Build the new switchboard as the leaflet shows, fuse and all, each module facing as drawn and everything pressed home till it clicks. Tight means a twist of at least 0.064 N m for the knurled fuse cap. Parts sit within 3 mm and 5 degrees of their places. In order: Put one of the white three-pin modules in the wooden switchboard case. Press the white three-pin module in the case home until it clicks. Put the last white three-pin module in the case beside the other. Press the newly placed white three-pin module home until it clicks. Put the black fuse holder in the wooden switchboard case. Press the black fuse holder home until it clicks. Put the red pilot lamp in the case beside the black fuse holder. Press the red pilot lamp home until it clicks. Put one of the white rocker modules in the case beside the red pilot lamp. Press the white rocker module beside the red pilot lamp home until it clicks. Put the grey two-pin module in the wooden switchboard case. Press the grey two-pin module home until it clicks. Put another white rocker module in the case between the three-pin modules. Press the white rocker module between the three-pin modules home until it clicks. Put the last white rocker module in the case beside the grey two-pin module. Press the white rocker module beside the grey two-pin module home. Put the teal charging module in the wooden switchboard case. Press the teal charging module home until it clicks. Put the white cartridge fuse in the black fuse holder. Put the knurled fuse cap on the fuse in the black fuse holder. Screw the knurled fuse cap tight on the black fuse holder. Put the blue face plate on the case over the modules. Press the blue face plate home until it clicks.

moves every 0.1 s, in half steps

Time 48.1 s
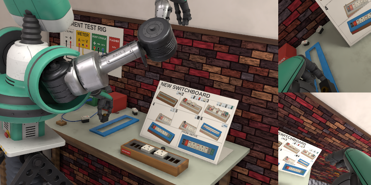C518 R531538570500600500580501560096t515488623i521606624m504606625r487607622l472604602e516541489 L473657627500600500441500419025t514483624i514429625m507455563r490457556l478458551e377602644

L584500431e609538481
L585500432e606534471
L584500431e602530464
L584500431499502498500e599524457
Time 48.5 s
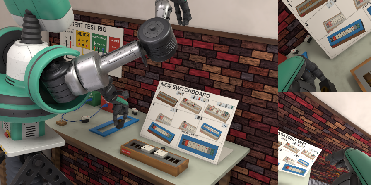C518 R531538570500600500580501560096t515488623i521606624m504606625r487607622l472604602e516541489 L492657613500600500441500419025t514483624i514429625m507455563r490457556l478458551e401610639

L578508436e587518456
L562530450
L543546466
L519546484
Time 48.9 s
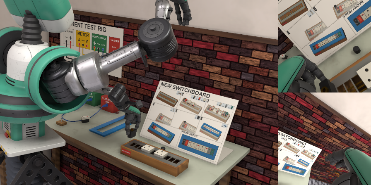C518 R531538570499600500580501560096t515488623i521606624m504606625r487607622l472604602e516541489 L505664603500600500441500420025t514483624i514429625m507455563r490457556l478458551e416614630

L505536496
L499520503
L498506501
hold
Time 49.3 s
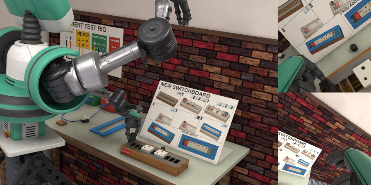C518 R531538570500600500580501560096t515488623i521606624m504606625r487607622l472604602e516541489 L505667603501600500441500420025t514483624i514429625m507455563r490457556l478458551e416616629

hold
hold
L503500501
L504502500
L506502499
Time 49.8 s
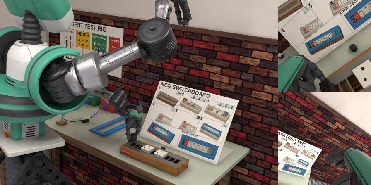C518 R531538570499600500580501560096t515488623i521606624m504606625r487607622l472604602e516541489 L505668603501600500441500420025t514483624i514429625m507455563r490457556l478458551e416616629

L506504499503498501500
L504506498
L500508500500500500500
L498510501
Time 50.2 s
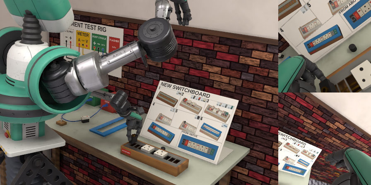C518 R531538570499600500580501560096t515488623i521606624m504606625r487607622l472604602e516541489 L506669603500600501441501419025t514483624i514429625m507455563r490457556l478458551e417616628

L498510501
L500510500
L500510500
L500510500
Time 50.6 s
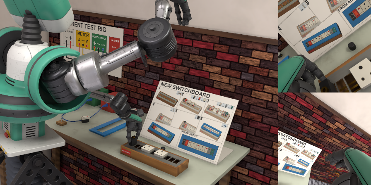C518 R531538570499600500580501560096t515488623i521606624m504606625r487607622l472604602e516541489 L506672603500600501441501419025t514483624i514429625m507455563r490457556l478458551e417617627

L500508500
L500508500
L500510500
L500510500
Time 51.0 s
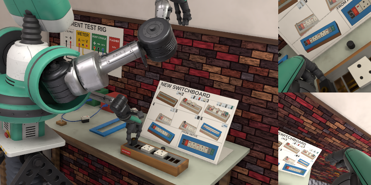C518 R531538570499600500580501560096t515488623i521606624m504606625r487607622l472604602e516541489 L506674603500600501441501419025t514483624i514429625m507455563r490457556l478458551e417618627

L500510500
L500508500
L500506500
L500504500
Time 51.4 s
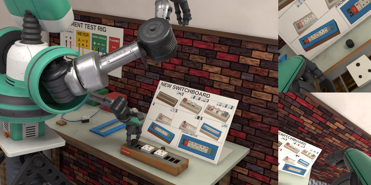C518 R531538570499600500580501560096t515488623i521606624m504606625r487607622l472604602e516541489 L506675603500600501441501419025t514483624i514429625m507455563r490457556l478458551e417618626

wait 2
Lt501488498i502512497
L500502500t500497500i500503500
L500498500t500501500i500499500
L497494499t500501500i500498500
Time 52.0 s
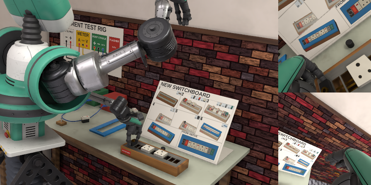C518 R531538570499600500580501560096t515488623i521606624m504606625r487607622l472604602e516541489 L506675603500600501441501419027t514484624i514429625m507455563r490457556l478458551e417618626

L498486501t500501500i500498500
L500480500t500502500i500498500e503488507
L500480500t500504500i500493500m500501503r500501502l500501501
L500482500t501503500m500501507r500504503l500500503
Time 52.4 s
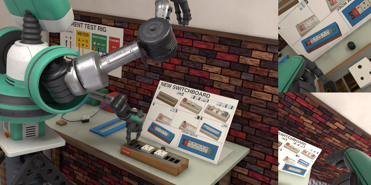C518 R531538570499600500580501560096t515488623i521606624m504606625r487607622l472604602e516541489 L506672603500600501441501419032t514487624i514424625m507455563r490457556l478458551e417617627

Lt501500500i501495500m500502507r500501505l500501503
Lm500500506r500501504l501502506
Lm499500505r500499505
Ll500500503
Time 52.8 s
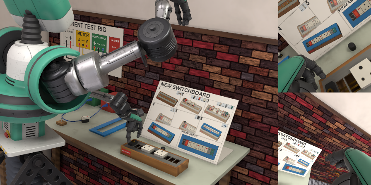C518 R531538570499600500580501560096t515488623i521606624m504606625r487607622l472604602e516541489 L506671603500600501441501419034t515487624i515420625m507457571r490459561l478460556e417616628

Lt501497500i500503500r500500504l500500502
Lt501491500i500509500m500500501r500501503
L499500498t500488500i500512500
Lt500489500i500511500
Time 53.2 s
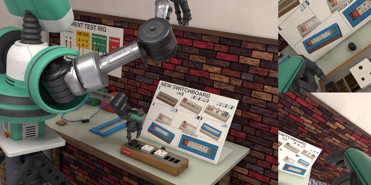C518 R531538570499600500580501560096t515488623i521606624m504606625r487607622l472604602e516541489 L506671603500600501441501419025t515481624i515425625m506457574r490460566l478461559e417616628

L498500496t500497499i500504499r500500499
L496502497498500501500t500501500i500501500r499500500
Lt500501500r499500500
L500504500t500494499i500507499m500500499r500500499
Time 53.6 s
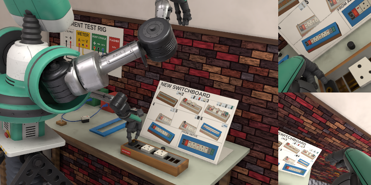C518 R531538570499600500580501560096t515488623i521606624m504606625r487607622l472604602e516541489 L506671602500600500441500419016t515476624i515432625m506457574r490460566l478461559e417617627

L500508500t500499500i500501500m500499500r501500500
L500510500t500499500i500501500
L500510500t501493499i501507499m500500499r500500499l501500499
L500512500t500501500i500499500m500500501r500500501l501500500
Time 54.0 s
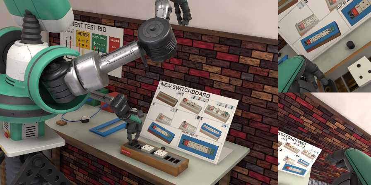C518 R531538570499600500580501560096t515488623i521606624m504606625r487607622l472604602e516541489 L506673602500600500441500419013t515473624i516435625m506456574r490460566l478461559e417617627

L497516499t501494499i501505499m500500499r500500499l500500499
L497520499t501487497i501511497m500500497r500500497l500500497
L497524499t502484496i502515496
L497530499t502483495m500500497r500500497
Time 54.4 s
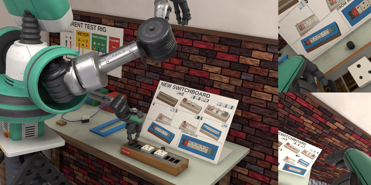C518 R531537570500600500580500560096t515488623i521606624m504606625r487607622l472604602e516541489 L506673602501600501441501419012t514474624i515437624m506456571r490460563l479461556e417618627

L500500500499500503500t502484496i502512497m500500497r500500497l501499498
Lm500500497l501499498
Lt501484496i501511497m500500497r500500497l500499498
Lt500496499i500502499m500500497l500500498
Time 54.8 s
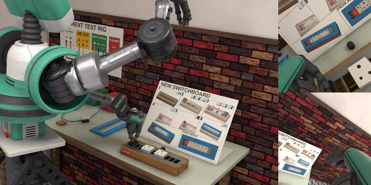C518 R531538570499600500580501560096t515488623i521606624m504606625r487607622l472604602e516541489 L506673602501600500441500419000t516461621i517447622m506456567r490460560l479460554e417618627

Lt500495499i500504499m500500497r500499498l500500498
Lt501495499i501505499l500499498
L496500500t500498500i500502500l500499499
L496496500t499512502i499488502m500500502r500500502l500500502
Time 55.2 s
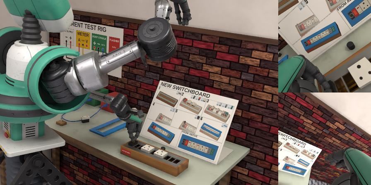C518 R531538570500600500580500560096t515488623i521606624m504606625r487607622l472604602e516541489 L506672602501600500441501419000t516460621i517446623m506456565r491459558l479459552e417618627

L497490499t499528503i498472503m500500507r500501506l501502506
L497482499t499532503i498468503m500500506l500501504
L500482500
L500492500m500500504r500500502l500500502
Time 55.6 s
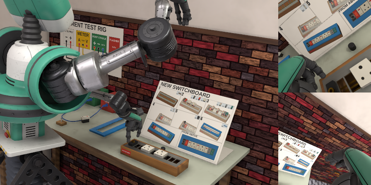C518 R531538570499600500580501560096t515488623i521606624m504606625r487607622l472604602e516541489 L506670602500600500441500419040t515490625i515415626m506456571r491460564l478460556e417617627

Li500498499
Lr499500502
Ll500500501
L500500500500502500500e495512494
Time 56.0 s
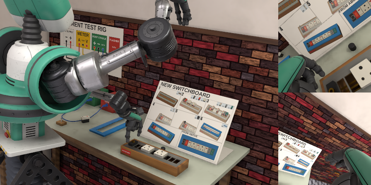C518 R531538570499600500580501560096t515488623i521606624m504606625r487607622l472604602e516541489 L506670602500600500441500419044t515494625i515413625m506457574r490460565l479460558e417617627

Ll500501501e483538475
L500498500e477558458
Le475562448
Le477560442
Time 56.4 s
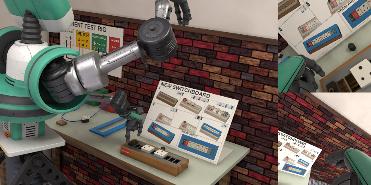C518 R531538570499600500580501560096t515488623i521606624m504606625r487607622l472604602e516541489 L506669602500600500441500420044t515494625i515413625m506457574r490460566l478461560e413627620

Le480556436
Le481552429
Le483546424
Le486538420
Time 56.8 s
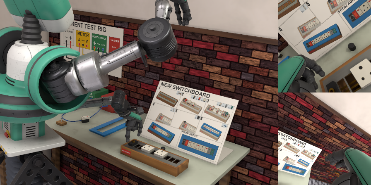C518 R531538570499600500580501560096t515488623i521606624m504606625r487607622l472604602e516541489 L506669602500600499441499420044t515494625i515413625m506457574r490460566l478461560e409638605

Le490530425
L500500500
hold
hold
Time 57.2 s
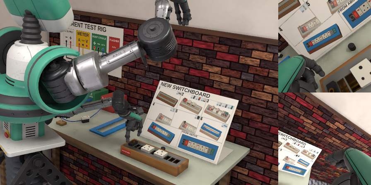C518 R531538570499600500580501560096t515488623i521606624m504606625r487607622l472604602e516541489 L506669602500600500441500420044t515494625i515413625m506457574r490460566l478461560e408642595

hold
L500500500
L498490501
L497476504502498499500
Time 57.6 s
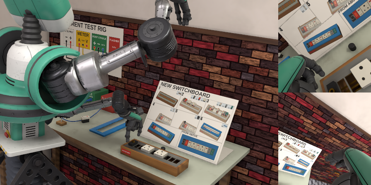C518 R531538570499600500580501560096t515488623i521606624m504606625r487607622l472604602e516541489 L505669602500600500441500419044t515494625i515413625m506457574r490460566l478461560e408642596

L479466521e490498520
L449470542e461502534
L426480558e434506538
L415490563498498501500e422504536
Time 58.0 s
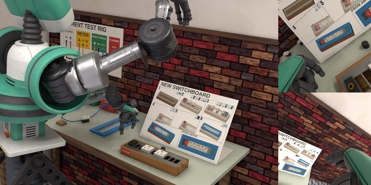C518 R532538570499600500580501560096t515488623i521606624m504606625r487607622l472604602e516541489 L498663608500600501441501419044t515494625i515413625m506457574r490460566l478461560e400642601

L414496566
L416498565
L418498564501498502500
L418498564
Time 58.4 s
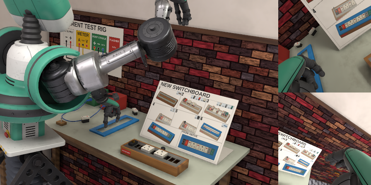C518 R531538570499600500580501560096t515488623i521606624m504606625r487607622l472604602e516541489 L477663624500600500443500418044t515494625i515413625m506457574r490460566l478461560e381642607

L417500567
L417500567e408468525
L418498564500498500500e410462521
L418498564
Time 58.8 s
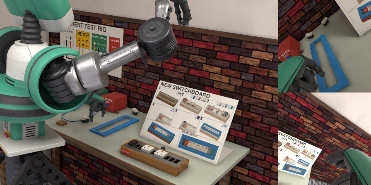C518 R531538570499600500580501560096t515488623i521606624m504606625r487607622l472604602e516541489 L459663638500600500444500417044t515494625i515413625m506457574r490460566l478461560e361635611

L418498564
L418498564
L419500566501498502500
L419500566
